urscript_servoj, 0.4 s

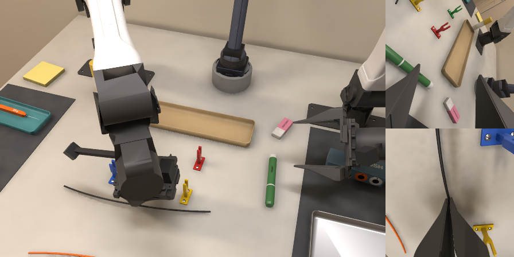R joints 33 38 75 64 83 -64, 425 -81 26, -2 14 -99, -99 -13 1, 3. L joints -17 7 139 74 29 91, 268 187 108, -4 -93 -37, -72 -23 66, 75. Camera 742 140 604, -66 -22 -72, -31 95 -1
servoj([0.5829, 0.6607, 1.3112, 1.1139, 1.4444, -1.1104]) # right
rq_move(246) # right
servoj([-0.3031, 0.1286, 2.4219, 1.2916, 0.5048, 1.5908]) # left
rq_move(0) # left

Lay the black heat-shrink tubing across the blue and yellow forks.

servoj([0.6685, 0.3408, 1.5215, 1.0458, 1.5442, -0.9777]) # right
rq_move(248) # right
